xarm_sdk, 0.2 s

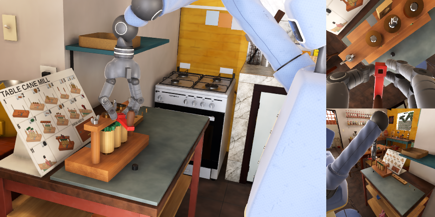R 580 225 216, 0 5 -100, -51 -86 -4, 19, tips 0 -22 175, 15 20 177, -15 20 178. Base. Camera -29 1018 573, 47 -82 -32, -85 -52 6
arm.set_servo_cartesian([579.8, 225.1, 215.7, -177.5, 1.6, -30.6])
arm.set_gripper_position(108)
arm.move_thumb(0.0, -21.6, 175.4)
arm.move_index(15.2, 19.8, 176.9)
arm.move_middle(-15.2, 20.5, 177.5)
base.move(0.0, 0.0, 0.0)

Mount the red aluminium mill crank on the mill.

arm.set_servo_cartesian([594.3, 215.9, 230.7, -178.3, 2.5, -46.1])
arm.set_gripper_position(24)
arm.move_thumb(0.0, 1.1, 165.5)
arm.move_index(15.2, 2.0, 170.1)
arm.move_middle(-15.2, 2.9, 170.6)
base.move(0.0, 0.1, 0.0)
